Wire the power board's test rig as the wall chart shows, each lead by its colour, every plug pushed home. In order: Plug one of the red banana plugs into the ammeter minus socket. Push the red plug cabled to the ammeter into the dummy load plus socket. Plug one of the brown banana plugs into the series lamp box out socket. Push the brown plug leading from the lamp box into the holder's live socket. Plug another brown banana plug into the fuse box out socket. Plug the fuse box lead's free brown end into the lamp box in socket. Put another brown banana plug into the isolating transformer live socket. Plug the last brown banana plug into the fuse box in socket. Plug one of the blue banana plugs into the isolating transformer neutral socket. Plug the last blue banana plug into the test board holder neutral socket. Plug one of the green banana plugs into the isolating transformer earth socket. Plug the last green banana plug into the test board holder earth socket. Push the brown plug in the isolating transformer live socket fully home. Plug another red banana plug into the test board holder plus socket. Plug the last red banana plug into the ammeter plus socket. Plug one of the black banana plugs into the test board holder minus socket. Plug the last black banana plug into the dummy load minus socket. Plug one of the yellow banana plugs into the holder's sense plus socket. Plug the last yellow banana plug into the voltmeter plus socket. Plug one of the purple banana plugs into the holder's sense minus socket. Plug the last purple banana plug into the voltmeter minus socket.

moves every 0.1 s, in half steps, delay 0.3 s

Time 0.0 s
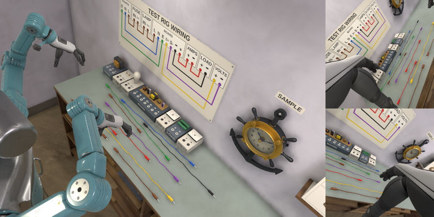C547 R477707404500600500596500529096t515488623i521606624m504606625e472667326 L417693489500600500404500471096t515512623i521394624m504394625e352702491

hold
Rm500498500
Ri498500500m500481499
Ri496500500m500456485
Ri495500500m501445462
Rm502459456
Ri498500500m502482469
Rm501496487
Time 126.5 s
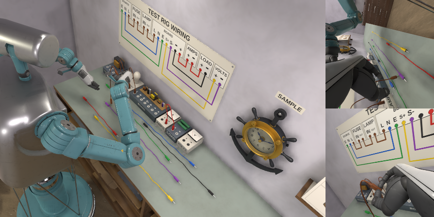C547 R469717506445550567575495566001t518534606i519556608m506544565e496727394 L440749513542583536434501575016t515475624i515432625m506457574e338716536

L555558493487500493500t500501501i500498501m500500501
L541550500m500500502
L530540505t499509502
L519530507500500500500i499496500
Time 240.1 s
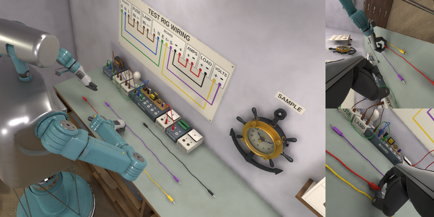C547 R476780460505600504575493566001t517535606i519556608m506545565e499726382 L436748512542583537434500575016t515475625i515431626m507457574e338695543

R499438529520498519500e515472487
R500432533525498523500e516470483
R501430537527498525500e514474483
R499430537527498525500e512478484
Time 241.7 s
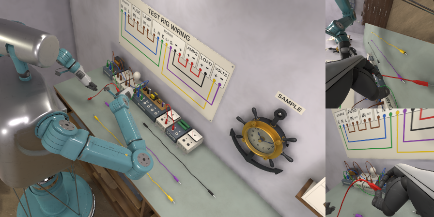C547 R474732491452564560575494566001t517535606i519556608m506545565e504717378 L436748512542583537434500575016t515475625i515431626m507457574e338695543

R501460506505500503500
R500472502
R500482500
hold
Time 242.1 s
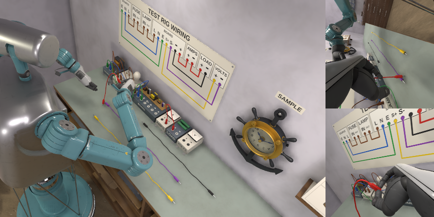C547 R474722497445551566575495566001t517535606i519556608m506545565e504717382 L436748512542583537434500575016t515475625i515431626m507457574e338695543

hold
R500500500
hold
hold
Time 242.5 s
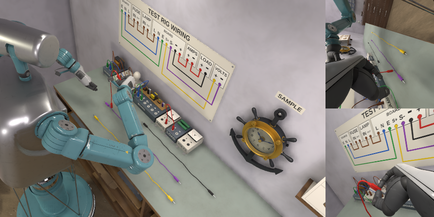C547 R473717497445550567575495566001t517535606i519556608m506545565e505716383 L436748512542583537434500575016t515475625i515431626m507457574e338695543

hold
hold
hold
hold
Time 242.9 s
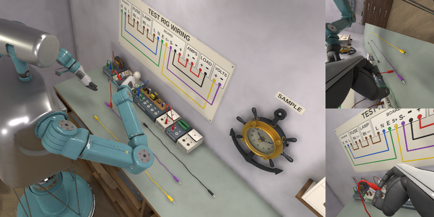C547 R473717497445550567575495566001t517535606i519556608m506545565e505716383 L436748512542583537434500575016t515475625i515431626m507457574e338695543

hold
hold
hold
hold
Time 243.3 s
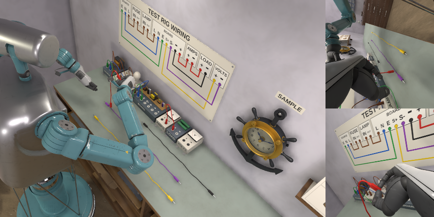C547 R473717497445550567575495566001t517535606i519556608m506545565e505716383 L436748512542583537434500575016t515475625i515431626m507457574e338695543

R500504500 L515510491498502500500t500498500i500503500
R500506500 L530520480496502499500t501494499i501507499
R500508500 L551536467492500498500t500498500i500502500e563532505
L567546461490498498500
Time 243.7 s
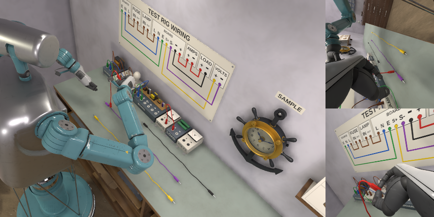C547 R473717497445550567575495566001t517535606i519556608m506545565e505716383 L436748512542583537434500575016t515475625i515431626m507457574e338695543

R500502500 L571554462492500498500
L565556469492500498500
L551552484
L535546500
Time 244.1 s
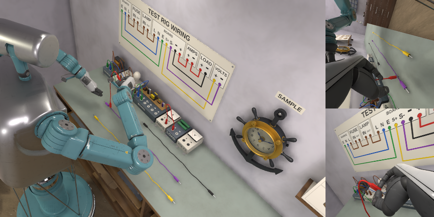C547 R473719497445550567575494566001t517535606i519556608m506545565e504716382 L446755506543584533434504575011t515472624i515434625m507457574e350702544

L523538508
R500500500 L515530508
L511518507
L507512506
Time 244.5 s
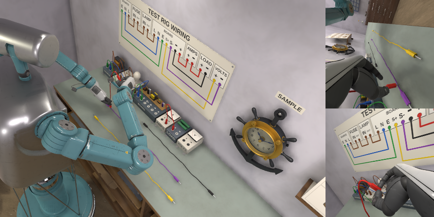C547 R473719497445550567575495566001t517535606i519556608m506545565e504716382 L458766502543585530434507575012t515472625i515434626m507457574e361710542

hold
hold
hold
L498500500498486501500t500495500i500506500
